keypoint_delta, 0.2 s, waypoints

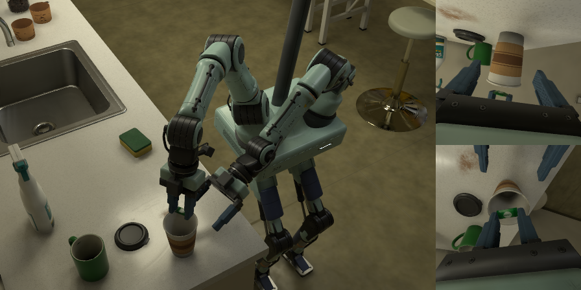R -94 937 760, -8 99 -15, 88 0 -47, 33. L -43 1006 803, -68 39 -63, 68 0 -73, 94. Camera 1088, 0 69 72, 100 1 0

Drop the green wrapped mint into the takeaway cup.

R499515498504500496496500501 L500500500499500499499500499
